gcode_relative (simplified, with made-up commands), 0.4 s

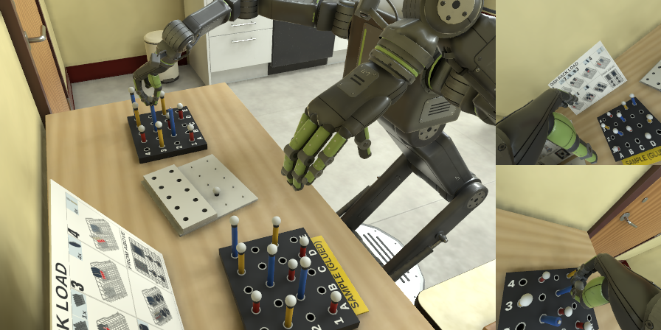R 615 -331 126, -1 0 -100, 78 -63 -1, 4, tips 15 37 124, 23 55 125, 7 57 124, -10 43 56, -22 42 51. L 477 369 360, 0 0 -100, -100 0 0, 96, tips 15 12 123, 21 -106 124, 4 -106 125, -13 -107 122, -28 -104 102. Base. Camera 737 717 678, -30 -73 -61, -93 38 0

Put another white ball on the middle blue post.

T1 G91 G1 X-0.1 Y-0.4 Z-1.6 A0.0 B0.0 C0.0 S0.0
